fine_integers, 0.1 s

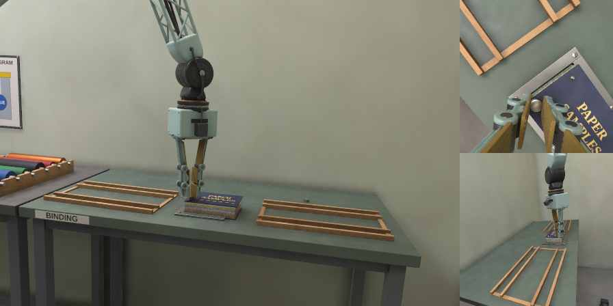R 537 -441 67, 0 0 -100, 81 -59 0, 18. Base. Camera -426 -898 369, 93 33 -17, 34 -94 5
53742,-44073,6659,27980,14250,40,1823,0,0,0

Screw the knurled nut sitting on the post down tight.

53745,-44075,6661,30109,8899,37,877,7,-17,-1
